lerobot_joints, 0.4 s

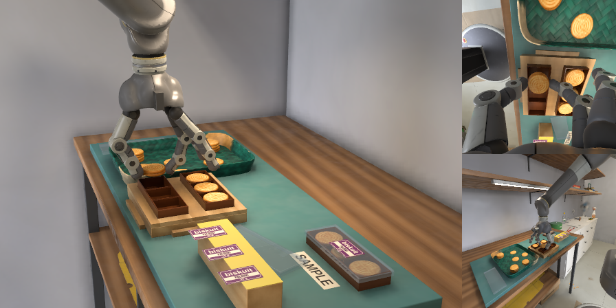R joints -10 14 2 115 -17 59 0, 511 99 91, 0 0 -100, 100 -5 0, 39, tips 0 -33 175, 30 106 170, 0 29 177, -30 105 171. Torso joints 682. Base. Camera 225 -897 467, 38 86 -33, 91 -40 0
{"j1.pos": -10.3, "j2.pos": 14.1, "j3.pos": 2.3, "j4.pos": 115.4, "j5.pos": -16.7, "j6.pos": 58.9, "j7.pos": 0.2, "grip.pos": 26, "thumb_x.pos": 0.0, "thumb_y.pos": -33.3, "thumb_z.pos": 175.3, "index_x.pos": 30.3, "index_y.pos": 105.8, "index_z.pos": 170.3, "middle_x.pos": 0.0, "middle_y.pos": 29.2, "middle_z.pos": 177.2, "ring_x.pos": -30.3, "ring_y.pos": 104.9, "ring_z.pos": 171.0, "t1.pos": 681.6, "forward.pos": 0.0, "left.pos": 0.0, "turn_left.pos": 0.0}

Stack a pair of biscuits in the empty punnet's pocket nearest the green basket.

{"j1.pos": -10.3, "j2.pos": 15.4, "j3.pos": 2.4, "j4.pos": 115.7, "j5.pos": -16.3, "j6.pos": 57.6, "j7.pos": 0.2, "grip.pos": 16, "thumb_x.pos": 0.0, "thumb_y.pos": -31.1, "thumb_z.pos": 174.6, "index_x.pos": 30.3, "index_y.pos": 105.4, "index_z.pos": 170.6, "middle_x.pos": 0.0, "middle_y.pos": 25.0, "middle_z.pos": 176.2, "ring_x.pos": -30.3, "ring_y.pos": 105.0, "ring_z.pos": 170.9, "t1.pos": 681.6, "forward.pos": 0.0, "left.pos": 0.0, "turn_left.pos": 0.0}
